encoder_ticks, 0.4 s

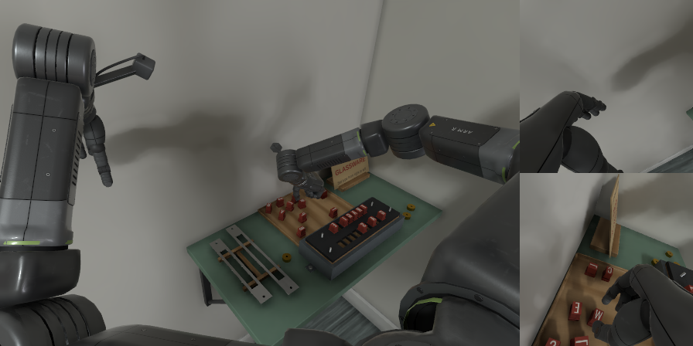R joints 80 18 -115 56 63 -84 154, 592 -272 56, 25 -5 -97, -17 -99 0, 14, tips 15 27 124, 15 67 126, 6 43 74, -10 41 66, -21 39 60. L joints 75 39 -33 91 51 -104 27, 555 288 414, 0 0 -100, -100 0 0, 96, tips 15 12 123, 21 -106 124, 4 -106 125, -13 -107 122, -28 -104 102. Torso joints 351. Base. Camera 18 349 704, 66 -51 -56, -61 -79 0
2954,2252,744,2681,2767,1090,3796,14,15,27,124,15,67,126,6,43,74,-10,41,66,-21,39,60,2899,2497,1668,3085,2630,869,2354,96,15,12,123,21,-106,124,4,-106,125,-13,-107,122,-28,-104,102,351,0,0,2048

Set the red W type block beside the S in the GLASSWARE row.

2938,2243,745,2658,2764,1098,3796,14,15,26,124,14,67,125,6,43,74,-10,41,66,-21,39,60,2899,2497,1668,3085,2630,869,2354,96,15,12,123,21,-106,124,4,-106,125,-13,-107,122,-28,-104,102,351,0,0,2048
